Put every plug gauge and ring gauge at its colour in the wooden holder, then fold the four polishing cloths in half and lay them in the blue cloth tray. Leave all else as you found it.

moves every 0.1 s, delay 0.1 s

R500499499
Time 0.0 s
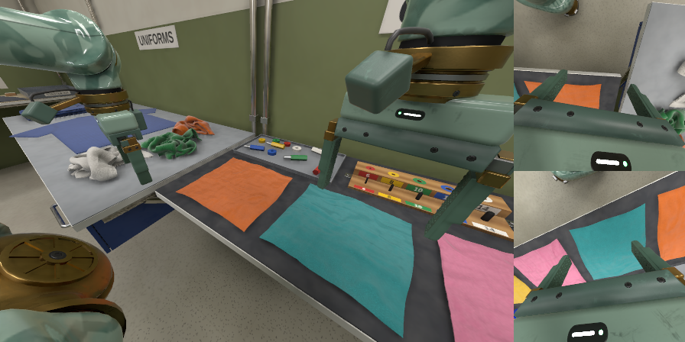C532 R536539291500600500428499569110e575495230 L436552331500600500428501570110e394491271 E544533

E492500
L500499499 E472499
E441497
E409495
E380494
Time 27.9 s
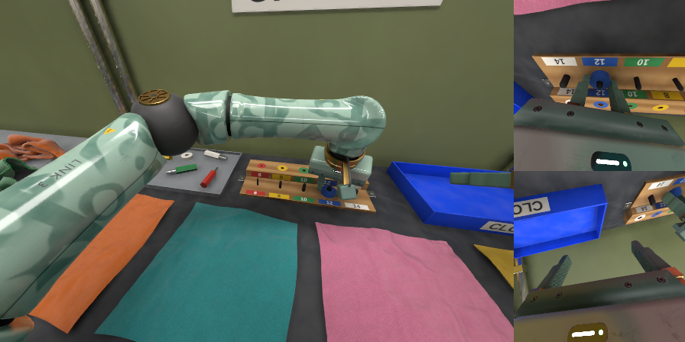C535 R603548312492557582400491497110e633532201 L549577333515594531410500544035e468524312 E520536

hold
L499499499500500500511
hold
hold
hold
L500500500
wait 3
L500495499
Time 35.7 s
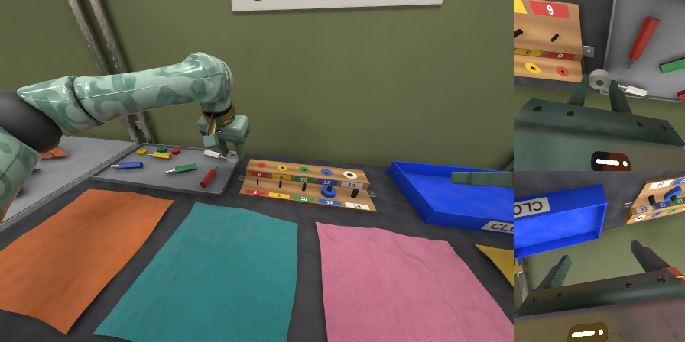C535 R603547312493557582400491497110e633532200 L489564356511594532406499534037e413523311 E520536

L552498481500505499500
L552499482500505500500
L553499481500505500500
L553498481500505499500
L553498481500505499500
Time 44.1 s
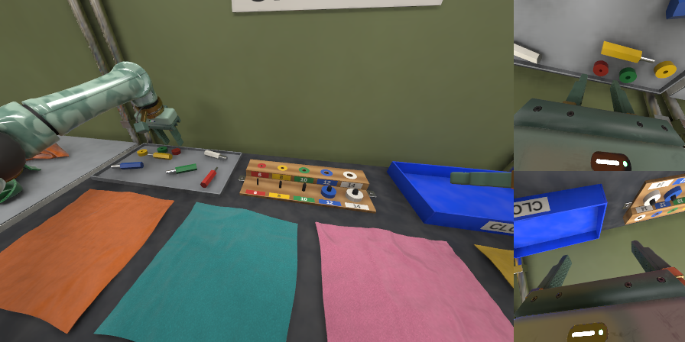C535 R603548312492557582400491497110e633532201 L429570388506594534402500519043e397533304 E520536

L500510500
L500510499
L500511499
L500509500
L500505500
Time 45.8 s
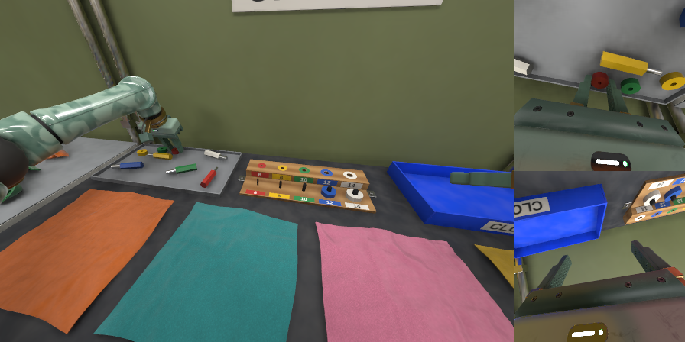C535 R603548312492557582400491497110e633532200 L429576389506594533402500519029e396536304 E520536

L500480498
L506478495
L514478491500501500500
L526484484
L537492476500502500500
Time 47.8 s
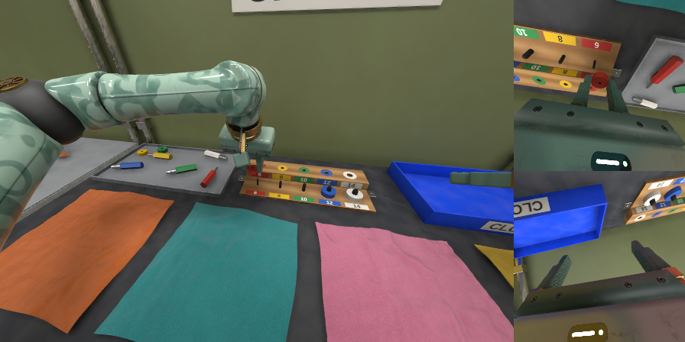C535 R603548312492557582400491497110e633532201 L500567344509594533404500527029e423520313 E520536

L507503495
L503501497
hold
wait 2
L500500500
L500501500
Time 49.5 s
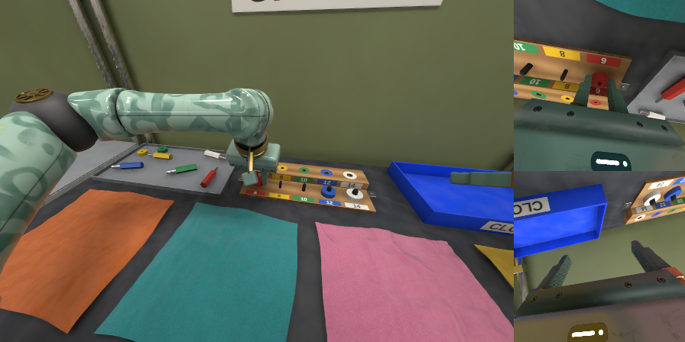C535 R603548312492557582400491497110e633532201 L503576342510594533404500527029e425524315 E520536

hold
hold
L500499499500500500510
hold
hold
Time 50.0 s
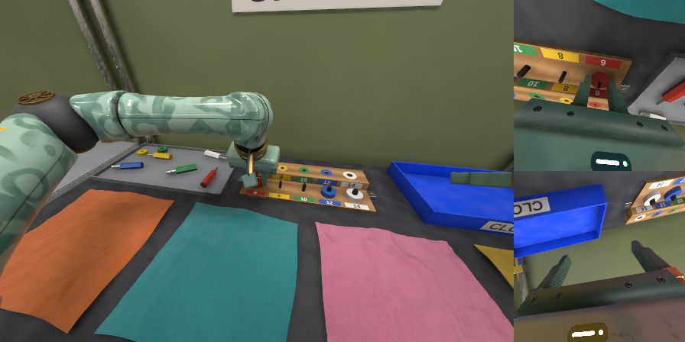C535 R603548312492557582400491497110e633532201 L503577342510594533404500527037e425525315 E520536

hold
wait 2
L500495500
L500491500
L500486499
L499482499
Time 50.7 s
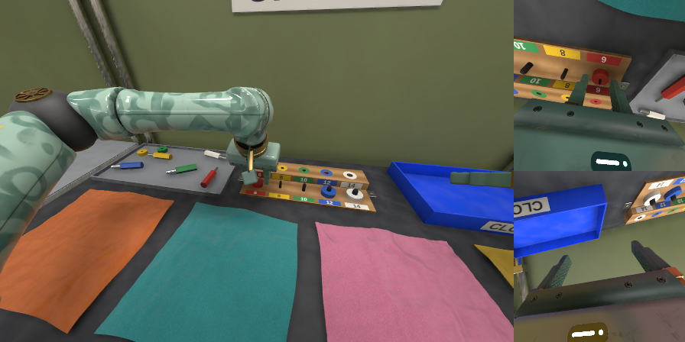C535 R603548312492557582400491497110e633532201 L503574342510594533404500527039e425524315 E520536

L496478501
L491477504
L481483510
L471489516500499500500
L462495521
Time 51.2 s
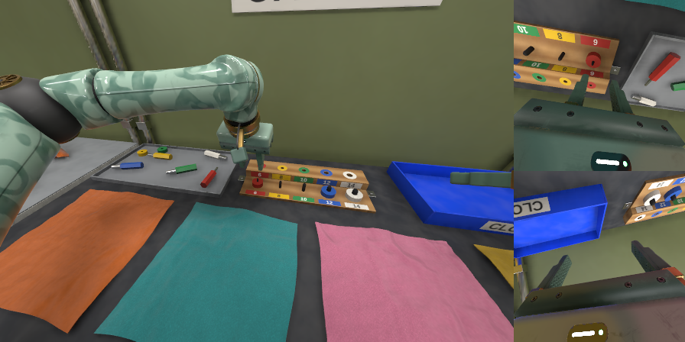C535 R603548312492557582400491497110e633532201 L497564346510594533404500527039e422519313 E520536

L456498523500498500503
L453500525
L453500525500498501500
L453500525
L454500525500499500500
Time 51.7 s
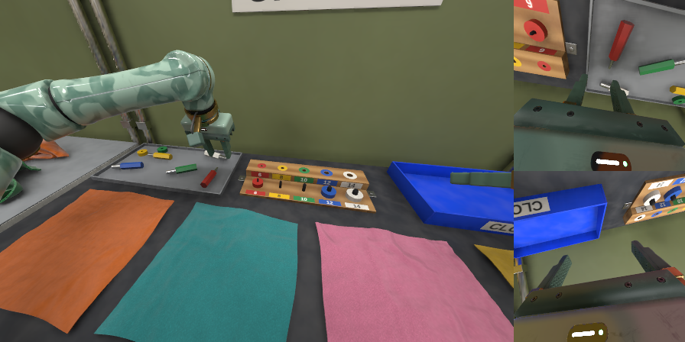C535 R603548312492557582400491497110e633532201 L474564359508594533403500524042e406525308 E520536

L454500525500498500500
L454499525
L454499525501498500500
L454500525501498500503
L454500525
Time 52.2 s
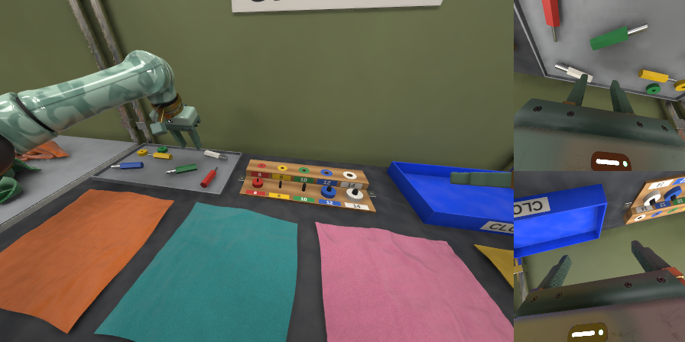C535 R603548312492557582400491497110e633532201 L449564373508594533402501522042e396530303 E520536

L454500525500498501500e496501497
L457501523
L461502521
L467505518501499500500
L472507515
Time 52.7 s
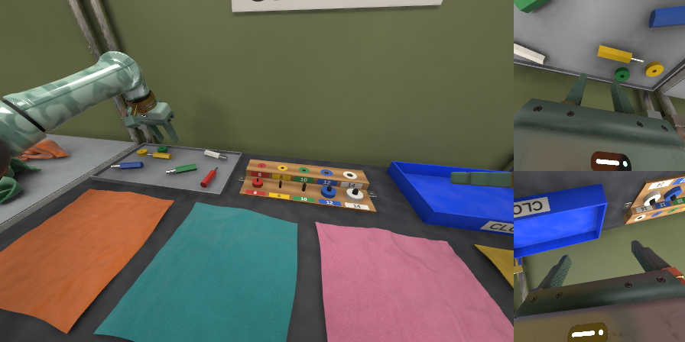C535 R603548312492557582400491497110e633532201 L425565386507594533402500520045e394531302 E520536

L479508512
L483507509
L488505506
L492503504
L497501502
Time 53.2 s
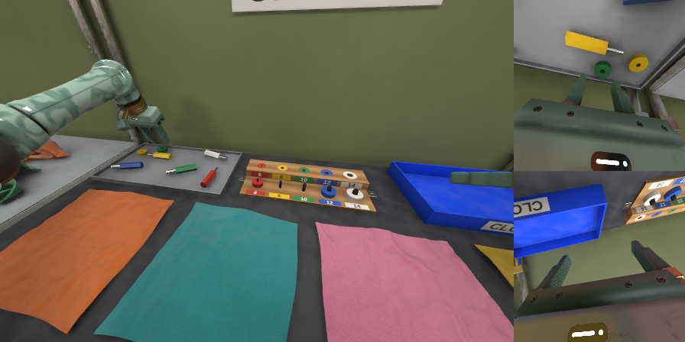C535 R603548312492557582400491497110e633532201 L416569391507594533402500519045e396534303 E520536

L499500500
hold
hold
L500502500
L500506500
L500509500
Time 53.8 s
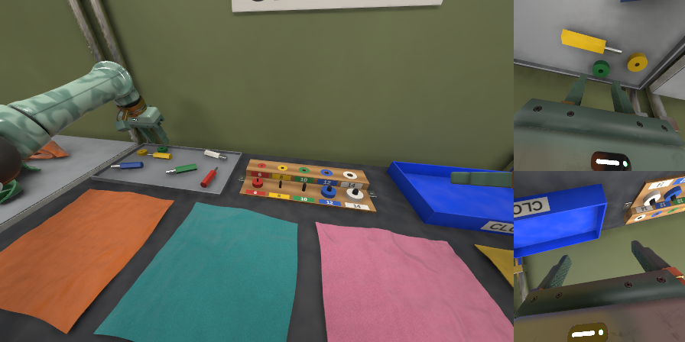C535 R603548312492557582400491497110e633532201 L415570392507594534402500519045e396534304 E520536

L499510500
L500511500
L500510499
L500508499
L499506499
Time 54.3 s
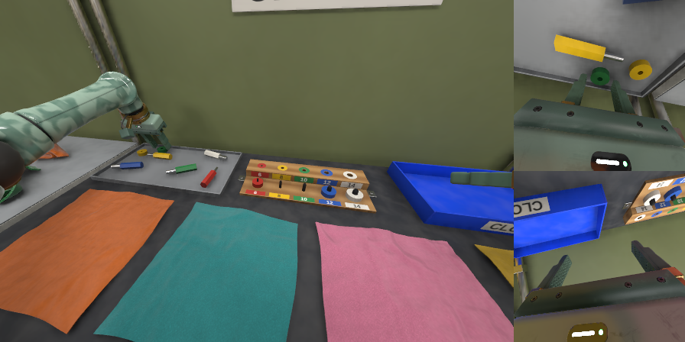C535 R603548312492557582400491497110e633532201 L415576392507594533402500519045e395536303 E520536

hold
hold
hold
L500499500500500500460
L500499500500500500460
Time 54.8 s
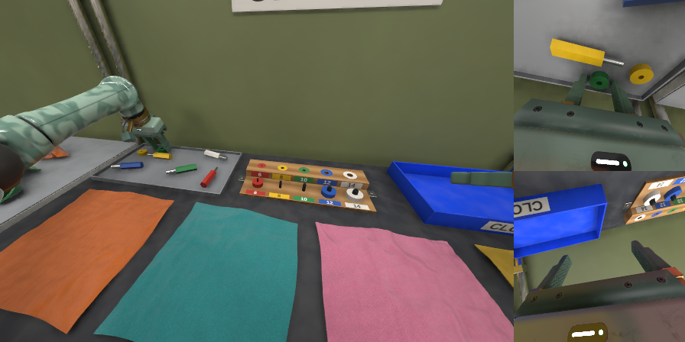C535 R603548312492557582400491497110e633532201 L415577392507594533402500519044e395537303 E520536

L500499499500500500460
L500499499500500500490
L500499499500500500490
L500499499500500500490
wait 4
L500495500
L500490500
L500483499
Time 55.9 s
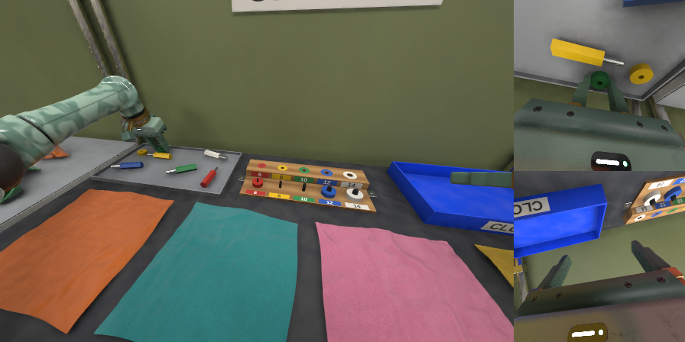C535 R603548312492557582400491497110e633532200 L415577392507594533402500519033e395537303 E520536

L501479498
L507477496
L515478493e501489499
L528485487500501500500e499491498
L539492481500502500500e497495497
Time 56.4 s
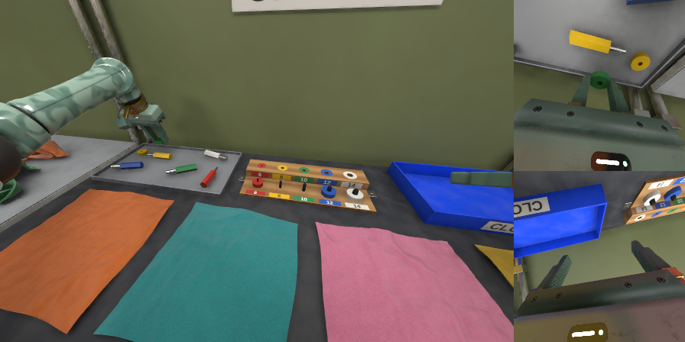C535 R603548312492557582400491497110e633532200 L418567390507594534402500519033e396532303 E520536

L546496477500503500500
L549499476500503500500
L551499476
L551499476499503499500
L551499476499503499500
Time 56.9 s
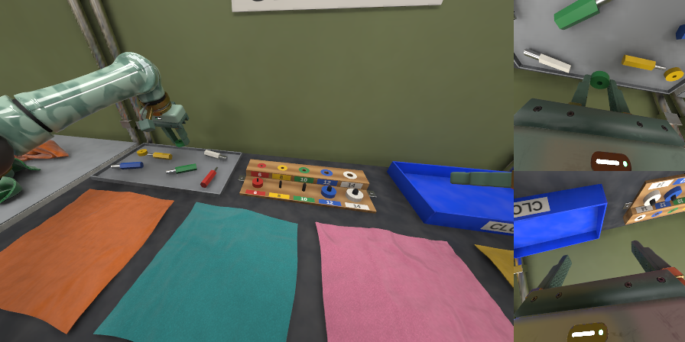C535 R603548312492557582400491497110e633532201 L443565379507594534403499523033e396531303 E520536

L551500476500503500500
L550499476500503500500e518490509
L551498475e522487510
L551498475500502499500
L550500476500503500500
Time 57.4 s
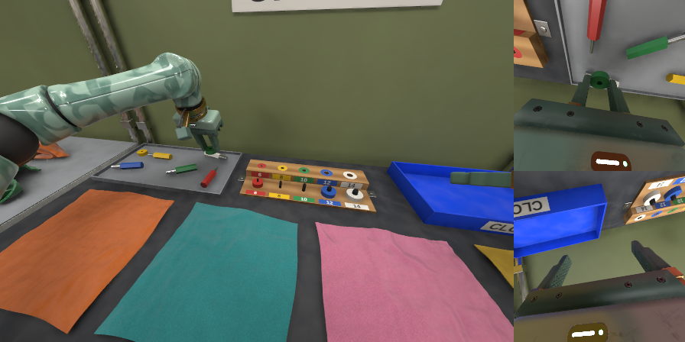C535 R603548312493557582400491497110e633532201 L473564365509594533404500528033e408525309 E520536

L551499476500503500500
L551498476500503500500
L550498476500502499500
L550498476500502499500
L549499476500503499500
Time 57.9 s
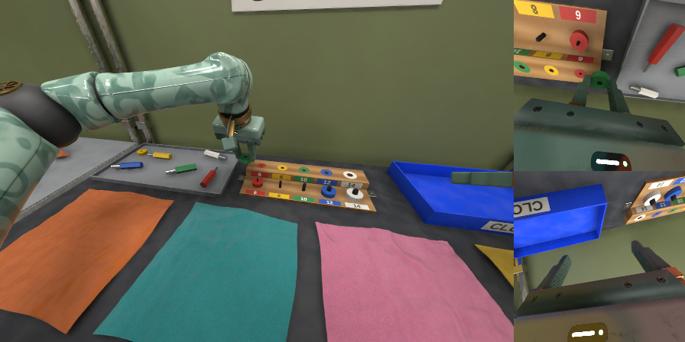C535 R603547312493557582400491497110e633532200 L497564353510594533405499532033e422521314 E520536

L547499477500503500500
L543500479
L537501482500501499500
L532504485500501499500
L526506488
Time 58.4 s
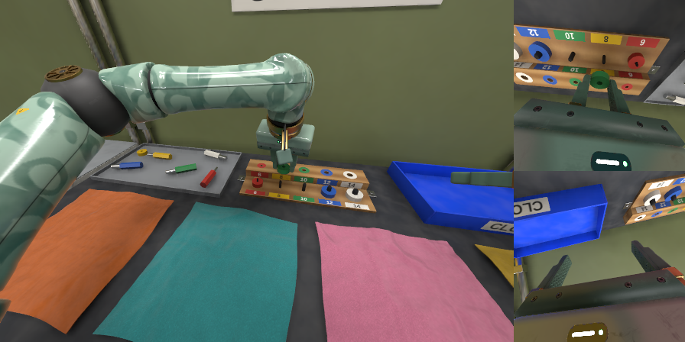C535 R603548312493557582400491497110e633532201 L522565341512594532406500535033e443517315 E520536

L521505490
L516504491
L511503493
L508502496
L504500498
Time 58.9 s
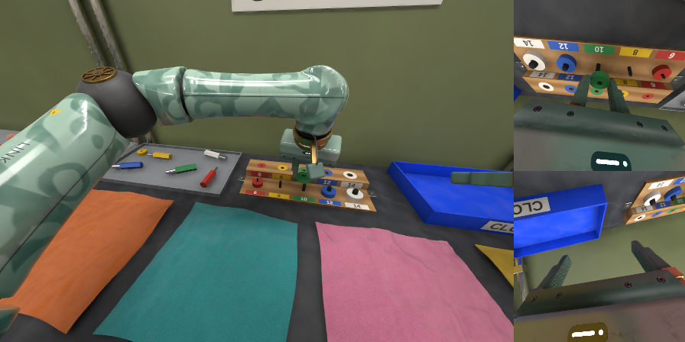C535 R603547312492557582400491497110e633532201 L533568336512594532406500535033e453517314 E520536

hold
hold
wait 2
L499500499
L499502499
L499504499
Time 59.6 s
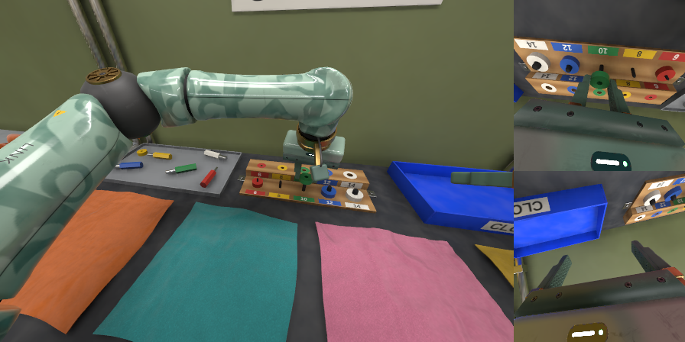C535 R603548312492557582400491497110e633532200 L534568336512594532407500536033e454518314 E520536

L499505499
L499506499
L500508499
L500508499
L500508500
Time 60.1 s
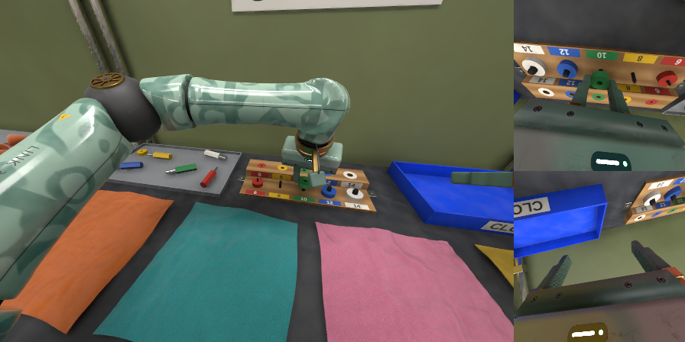C535 R603547312492557582400491497110e633532200 L533572336512594532407500536033e454520315 E520536

L499507500
L499506499
L500504499
L500502499
hold
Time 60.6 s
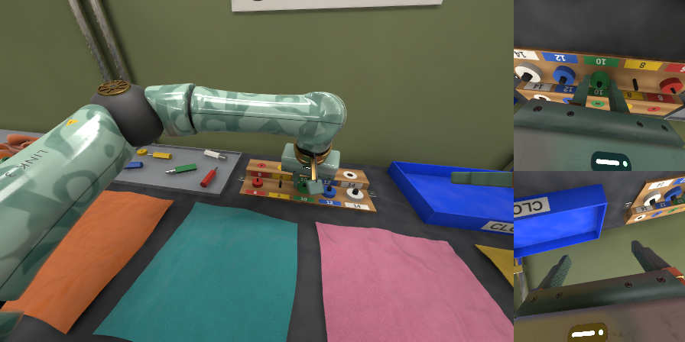C535 R603547312492557582400491497110e633532200 L533576336512594532407500535033e454522315 E520536

hold
hold
L500499500500500500510
hold
hold
hold
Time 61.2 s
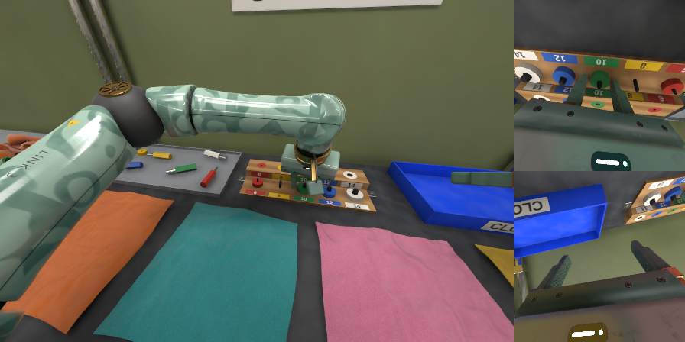C535 R603547312492557582400491497110e633532200 L534576336512594532407500536043e454522316 E520536

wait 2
L499495499
L499490499
L500485499
L499481500
L495478502
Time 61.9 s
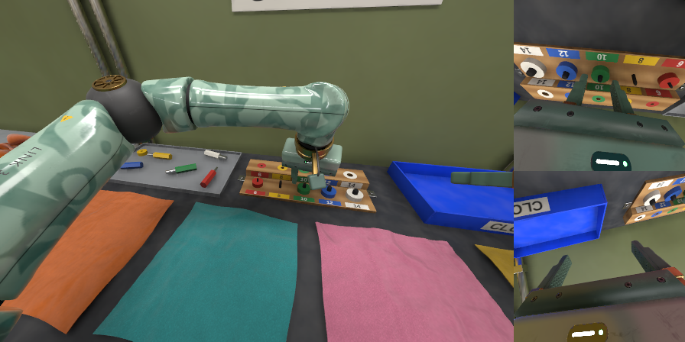C535 R603547312492557582400491497110e633532201 L533572336512594532407500536043e454520315 E520536

L488477504500499500500
L475483508500497500500
L463491513500495500500
L454497517500494500500
L449499518500494500500
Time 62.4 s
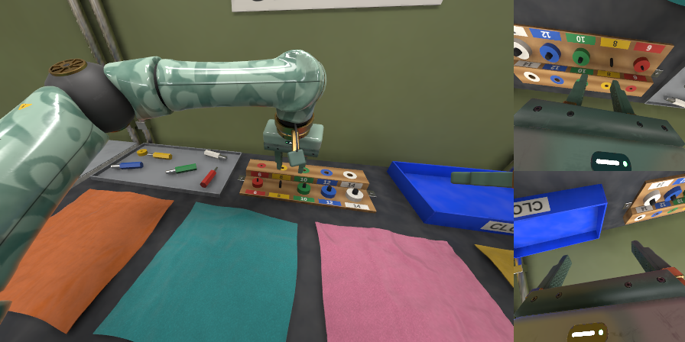C535 R603548312492557582400491497110e633532200 L521563341511594533405500530043e445515314 E520536

L446499519500493500500
L446500519500493501500
L446500519500493501500
L447500519500493500500
L446499520500493500500
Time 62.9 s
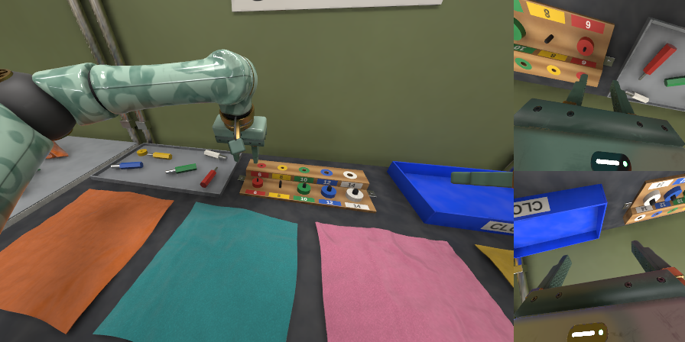C535 R603548312492557582400491497110e633532200 L492563351507594534402500518043e421518312 E520536

L447500520500493501500
L448500519500493501500
L447500519500493500500
L447499519500493500500
L446499519500493501500
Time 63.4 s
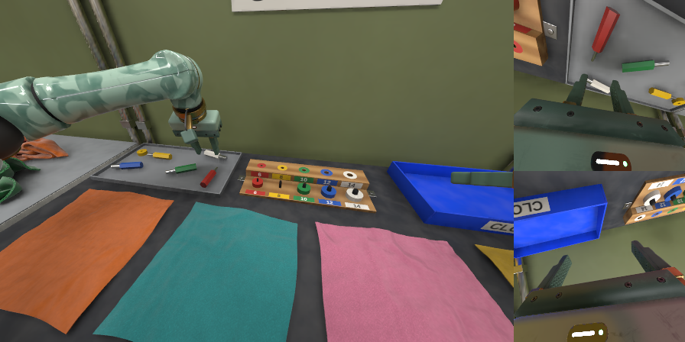C535 R603547312492557582400491497110e633532200 L463564362503594534400501506043e402523306 E520536

L447500519500493501500
L447500519500493500500
L446500519500493500500
L448500518500493500500
L450500518500494501500
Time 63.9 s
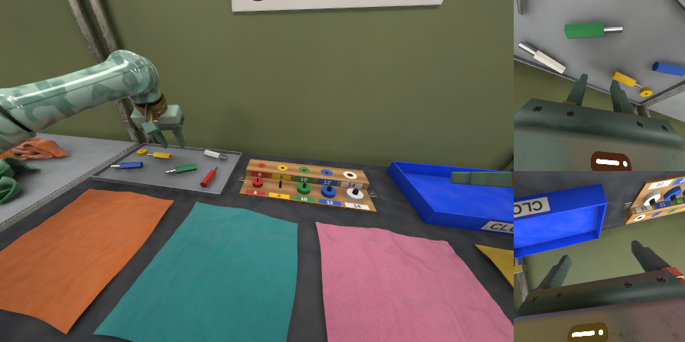C535 R603547312492557582400491497110e633532200 L432564374498594534400501491043e391529299 E520536

L454500517501495501500
L458502515501495500500
L461504514e497502498
L466506512500498501500e499501499
L470507511e500502499
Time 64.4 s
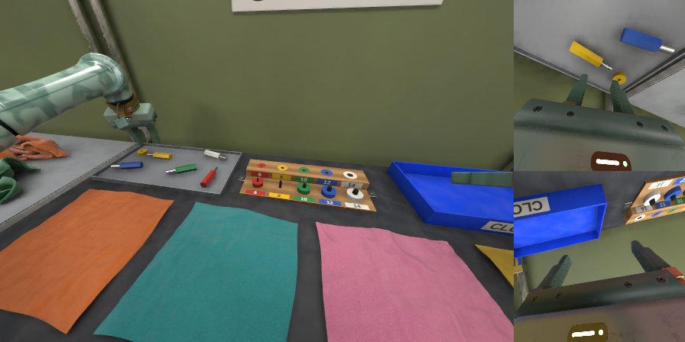C535 R603547312492557582400491497110e633532200 L411565382496594533401501485043e389531297 E520536

L475507509
L480506507501500500500
L486505505
L490503503
L495500501
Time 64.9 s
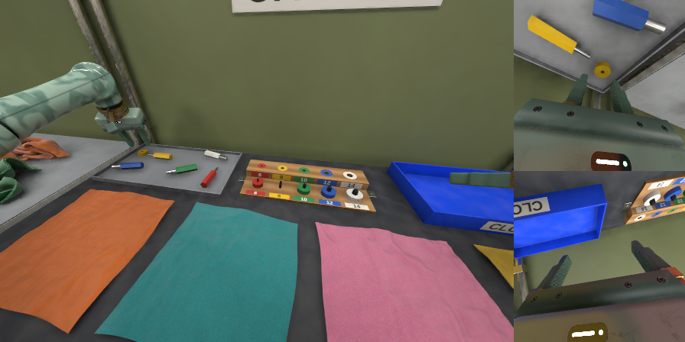C535 R603548312492557582400491497110e633532201 L400570386495594533401500484043e389533298 E520536

hold
hold
hold
L500502500
L500506500
L500509500
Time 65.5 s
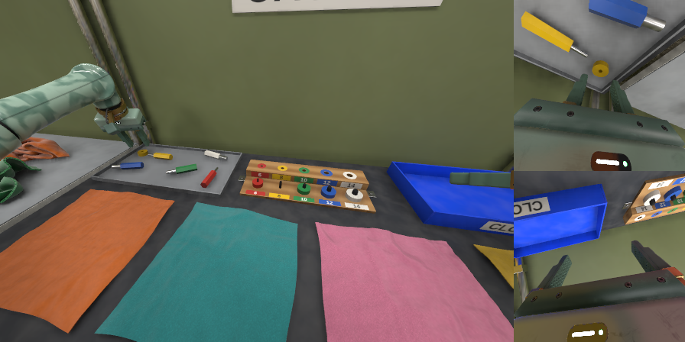C535 R603548312492557582400491497110e633532201 L399571387495594534401500484043e389533298 E520536

L500510500
L500510500
L500511500
L500509499
L500505499
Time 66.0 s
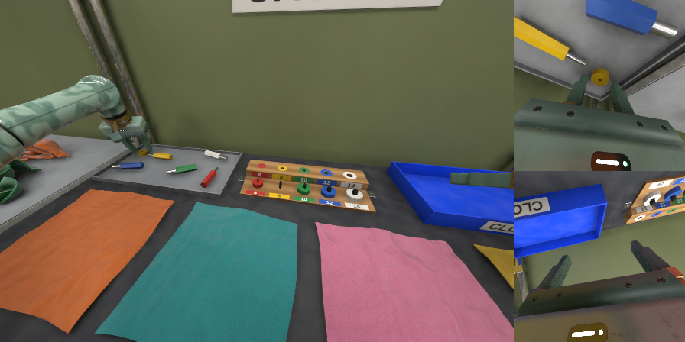C535 R603548312492557582400491497110e633532201 L399577387495594534401500484043e388535298 E520536

L500502499
hold
hold
L500499500500500500460
L500499500500500500460
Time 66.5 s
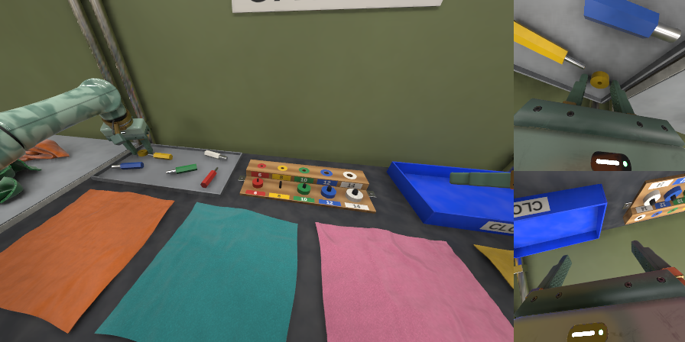C535 R603548312492557582400491497110e633532201 L399578387495594534401500484043e388536297 E520536

L500499499500500500466
hold
hold
L500499500
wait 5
L500495499
L500490499
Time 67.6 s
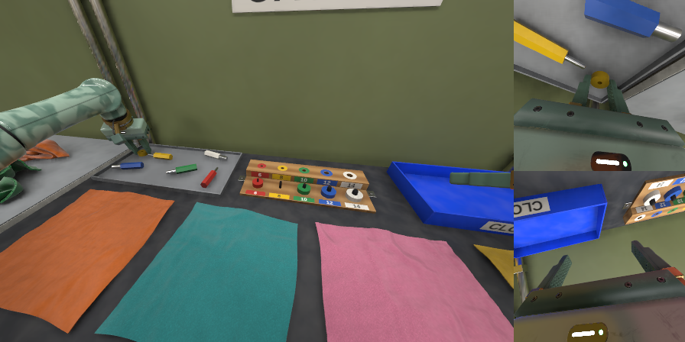C535 R603548312492557582400491497110e633532201 L399577387495594534401500484031e388535298 E520536

L500484499
L501480499
L506477497500501500500
L513478494500502500500
L527484489500503500500
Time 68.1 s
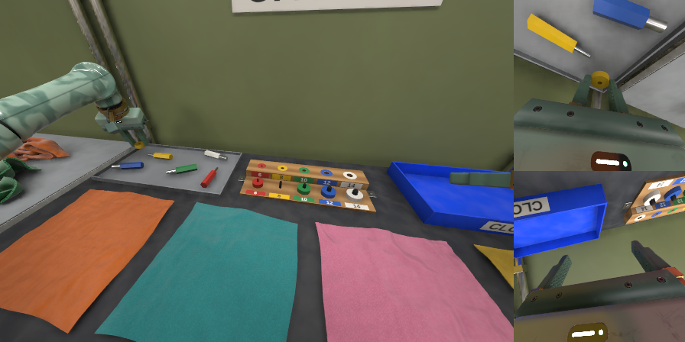C535 R603548312492557582400491497110e633532201 L401568386495594534401500485031e389533298 E520536

L539492484500504500500
L547496481500506500500e497495496
L550498479500506500500
L551499479499506499500
L552499479499506499500
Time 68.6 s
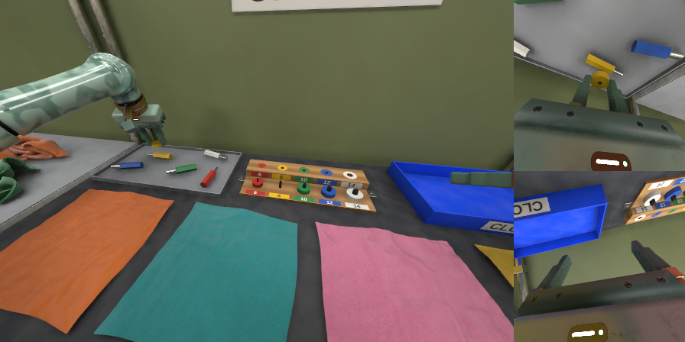C535 R603548312492557582400491497110e633532201 L424565377497594535400499494031e388530297 E520536

L551499479499506499500
L551499479500506500500
L551499479500506500500
L551499479500506500500
L551499479500507499500e520490512
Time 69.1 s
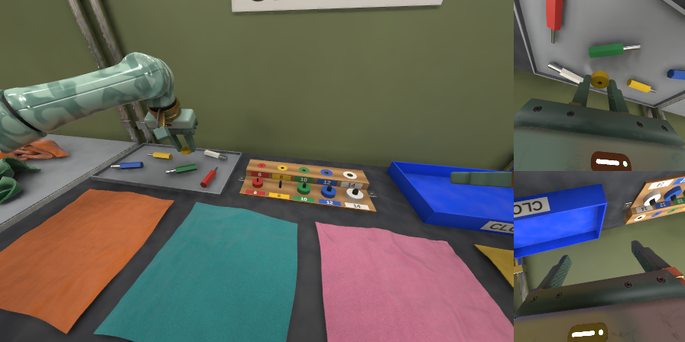C535 R603548312492557582400491497110e633532201 L451564366501594534400499505031e394528301 E520536

L551499479500507499500e523487512
L551499479500506499500
L551499479499506500500
L551499479499506500500
L551498479500506499500
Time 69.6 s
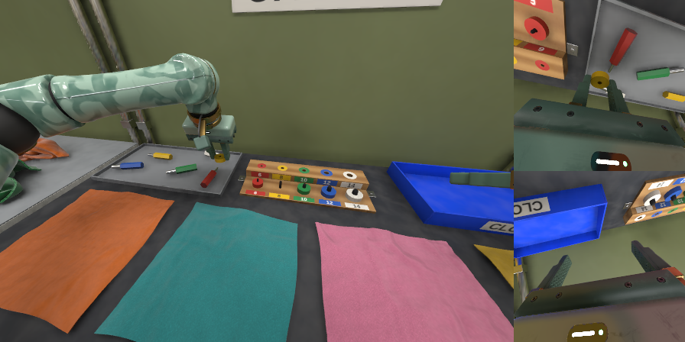C535 R603548312493557582400491497110e633532201 L479565355505594533401500517031e407522308 E520536

L549498480500506499500
L548499481500506500500
L543500482500505500500
L537502484
L531504487500502499500
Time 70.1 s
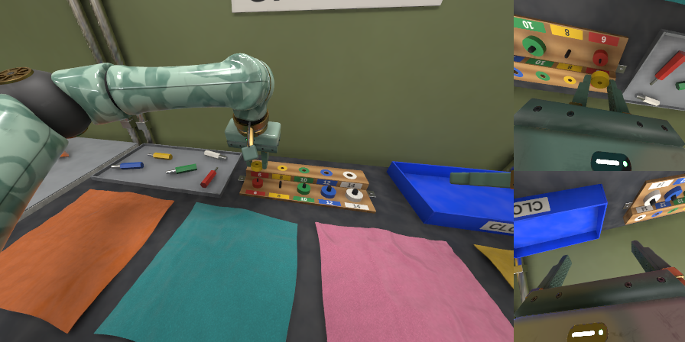C535 R603548312493557582400491497110e633532201 L504565345508594533403499526031e426517313 E520536

L527505489
L521505491
L516504493
L511503494
L508502495
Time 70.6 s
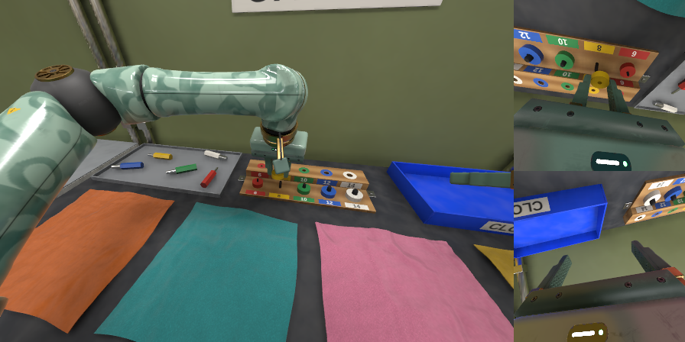C535 R603548312492557582400491497110e633532201 L517568340509594532404500527031e438517315 E520536

hold
L501499499
hold
hold
L500501500
L500502500
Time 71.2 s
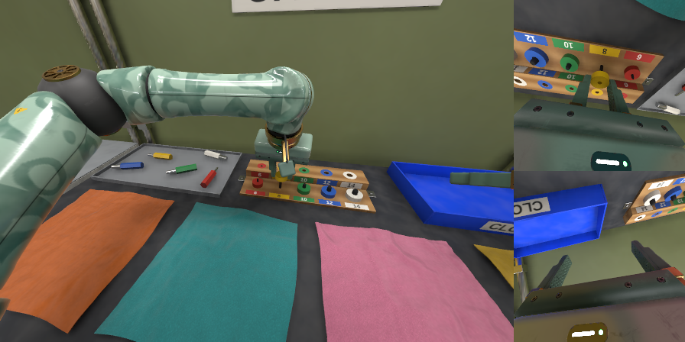C535 R603548312492557582400491497110e633532201 L518568339509594532404500527031e440517315 E520536

L500504500
L499505500
L499506500
L500507500
L500509499
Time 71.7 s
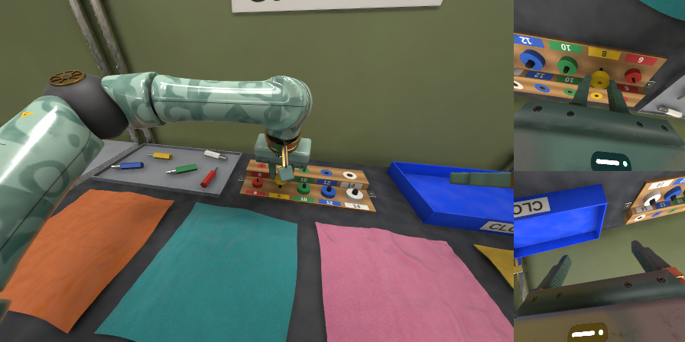C535 R603548312492557582400491497110e633532201 L518572340509594532404500527031e440519315 E520536

L500509499
L499507499
L499505499
L500504500
L500503500
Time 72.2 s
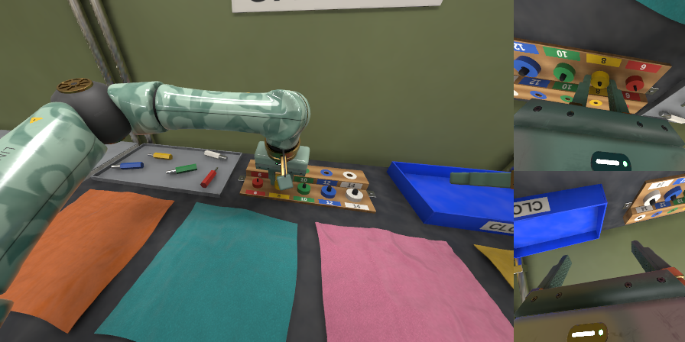C535 R603548312492557582400491497110e633532201 L518576340510594532404500527031e440521316 E520536

hold
hold
hold
L500499499501500500510
L500499499501500500509
L500499499500500500500
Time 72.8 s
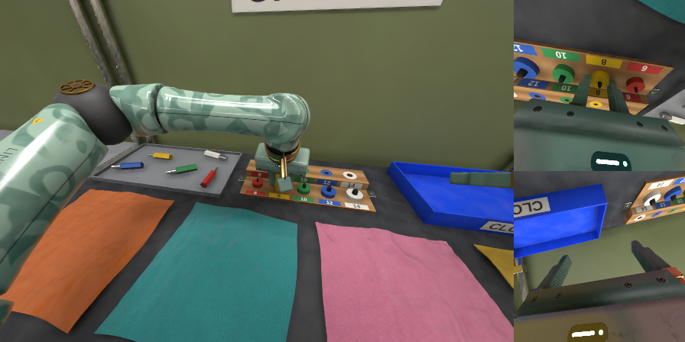C535 R603548312492557582400491497110e633532201 L519577339509594533404500527040e440521316 E520536

hold
hold
hold
L499494500
L499488500
L500482499
